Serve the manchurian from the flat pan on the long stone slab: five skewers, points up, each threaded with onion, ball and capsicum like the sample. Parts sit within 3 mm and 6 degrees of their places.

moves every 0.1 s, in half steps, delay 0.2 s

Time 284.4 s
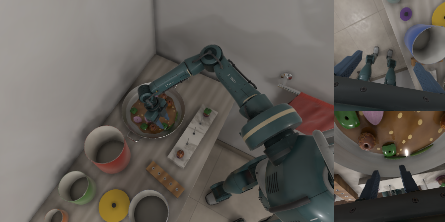C563 R498753362536591479549500587042e543672394 L508697231500600500458500591110e564657183

hold
hold
R500508500
R500518500
R500532500500502500500
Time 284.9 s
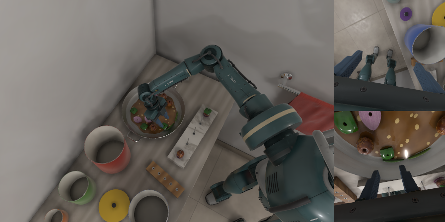C563 R498754363536591479549500587042e543672394 L508697231500600500458500591110e564657184

R500544500500504500500
R503548499
R502542501500502500500
R500530500
R500518500
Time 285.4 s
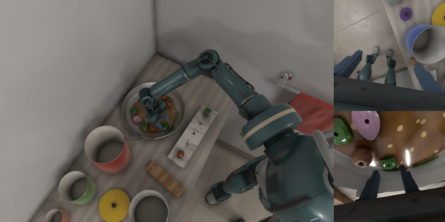C563 R498765363536591478551500586042e542677392 L508697231500600500458500591110e564657184

R500508500
hold
hold
R500500500500500500497
R500500500500500500496
hold
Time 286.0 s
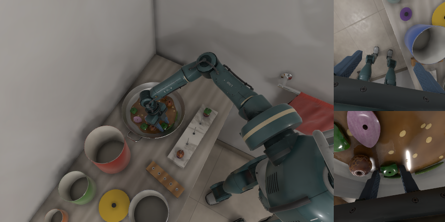C563 R498767363536591478552500586041e541679392 L508697231500600500458500591110e564657184

R500500500500500500497
hold
R500500500500500500497
hold
hold
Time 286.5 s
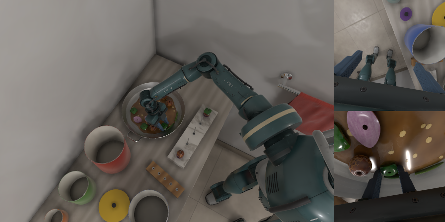C563 R498767363536591478552500586033e541679392 L508697231500600500458500591110e564657184

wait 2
R500492500
R500480500
R501462498
R501448494
R503438484
R509436469501502498500
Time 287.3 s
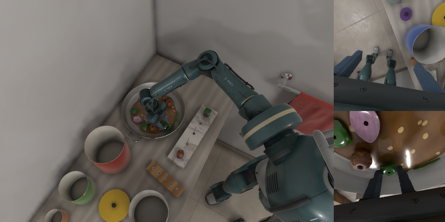C563 R498761363536591478551500586032e543674393 L508697231500600500458500591110e564657184

R516438450
R522442433498502499500
R526450419
R527458413498502499500
R525464417
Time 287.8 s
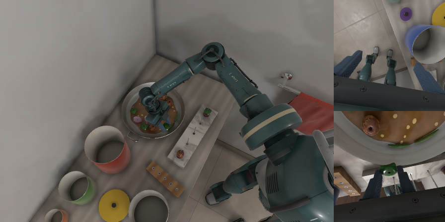C563 R502745350536591478552500585032e545668394 L508697231500600500458500591110e564657184

R523470427
R518480444
R511486465498502499500
R506494483
hold
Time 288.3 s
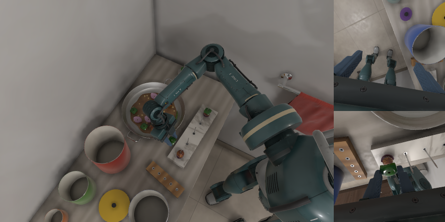C563 R508736331536591478553500585032e543671393 L508697231500600500458500591110e564657184

hold
hold
R505500498
R512500493
R524502487
R531502482
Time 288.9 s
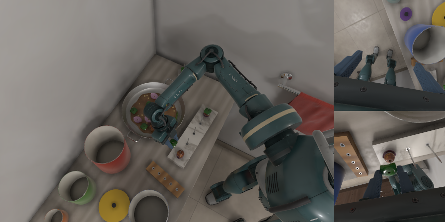C563 R510736330536590477553500585032e543670393 L508697231500600500458500591110e564657184

R534504481
R530508484
R521514488500498500500
R512518493
R505526498500500500500
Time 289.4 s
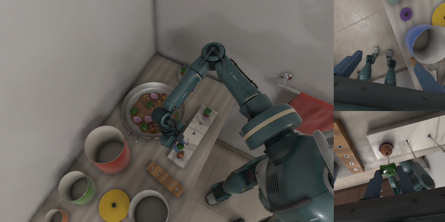C563 R517738326536591478553500585032e544669394 L508697231500600500458500591110e564657184

R500532500
R498540499
R499546497
R498544499
R496538498
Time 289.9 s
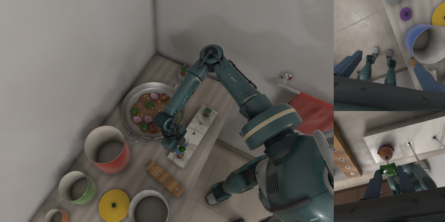C563 R518746325536591478553500585032e543673393 L508697231500600500458500591110e564657184

R498526499
R500514500
hold
hold
R500500500500500500505
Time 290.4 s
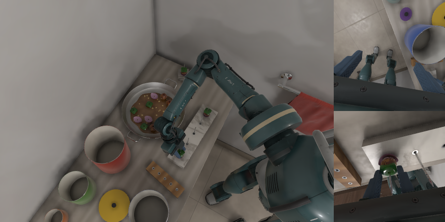C563 R517754325536590478553500585033e542676392 L508697231500600500458500591110e564657184

hold
hold
hold
R497498501
R494494504
R487486509
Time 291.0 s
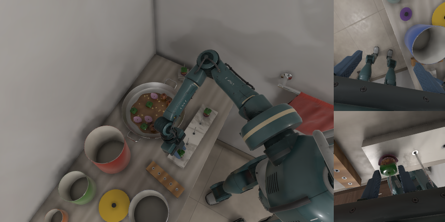C563 R517753325536590478553500585037e542676392 L508697231500600500458500591110e564657184

R474474516
R464464523499500502517
R461462530499506502500
R463466535502512501500
R467478544502520501500
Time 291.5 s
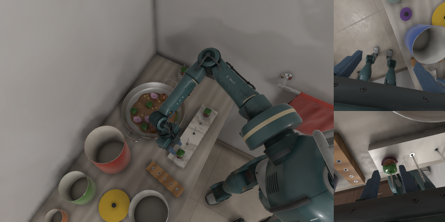C563 R510746330535591476554501584050e542673393 L508697231500600500458500591110e564657184

R474492548500526500500
R479502552500534500500
R482508554500538500500e523466511
R482508556500538500500
R482508556499538502500
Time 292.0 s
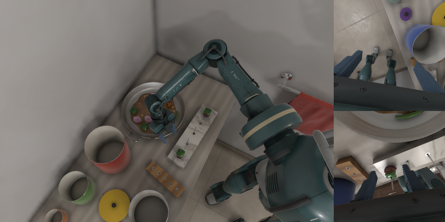C563 R503744343528591469574500567054e547664395 L508697231500600500458500591110e564657183

R483510556502538501500
R482508556502538501500
R482506556500538500500
R481508557500538500500
R481508557499538502500
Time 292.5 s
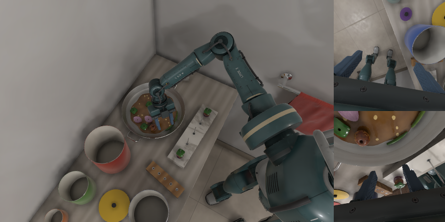C563 R498746357515591461593500537054e552657397 L508697231500600500458500591110e564657183

R482508556501536503500
R481508557502536501500
R481508557500538500500
R481508557500538500500
R481508557502538501500
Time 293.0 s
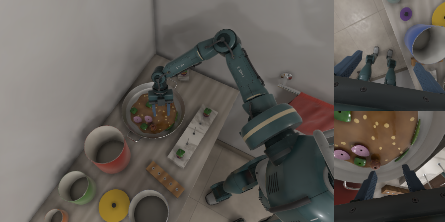C563 R493749373500591458600500502054e554655397 L508697231500600500458500591110e564657183

R481508557500538500500
R482508558500538500500
R481508557502538501500
R481508557501538503500
R482508558499538502500
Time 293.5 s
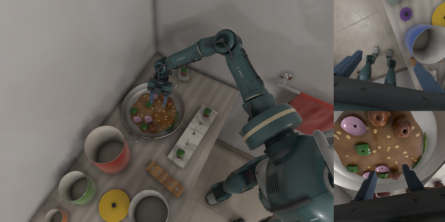C563 R487751390484591461593500463054e554655397 L508697231500600500458500591110e564657183

R482506558500536500500
R482506554500534500500
R485506548502530501500
R489504535502522501500
R494504522500514500500
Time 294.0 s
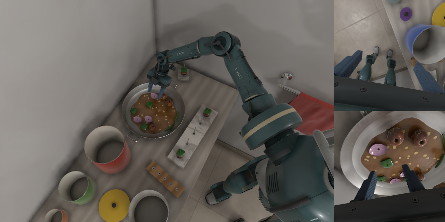C563 R482753403473590467579500438054e553658397 L508697231500600500458500591110e564657183

R496502512500508500500
hold
hold
hold
R499508497500498500500
R499518497500496500500
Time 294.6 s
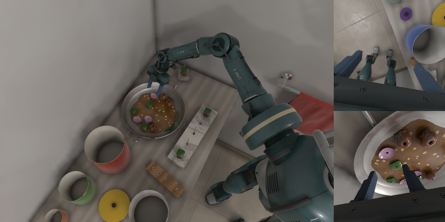C563 R482753406471590469574500433054e553658397 L508697231500600500458500591110e564657183

R499532497501494498500
R497542496501494498500
R499548497
R501544498
R500532500
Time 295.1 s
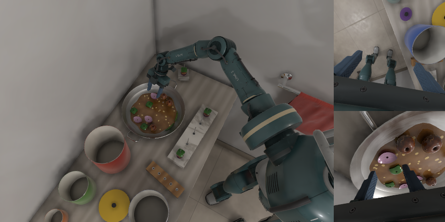C563 R481761405473591468577500436054e549665396 L508697231500600500458500591110e564657183

R500518500
R500508500
hold
hold
R500500500500500500497
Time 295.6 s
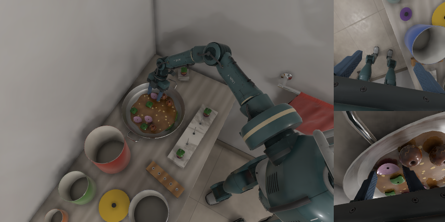C563 R481767405473591468577500436054e547668396 L508697231500600500458500591110e564657183

R500500500500500500496
hold
R500500500500500500497
hold
R500500500500500500497
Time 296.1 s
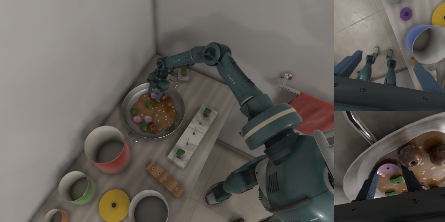C563 R481767405473591468577500436047e547668396 L508697231500600500458500591110e564657183

hold
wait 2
R500500500500500500497
R500500500500500500496
hold
hold
